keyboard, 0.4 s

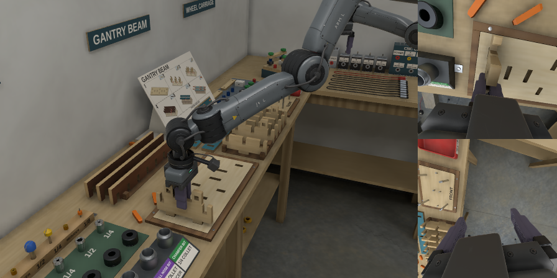R 555 425 1657, 0 100 0, 100 0 1, 94. L -76 632 848, 1 100 0, 41 0 91, 11. Base. Camera 1551, 0 46 89, 100 1 0

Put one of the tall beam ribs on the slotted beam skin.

L> d1 f16 w1 j1 x11
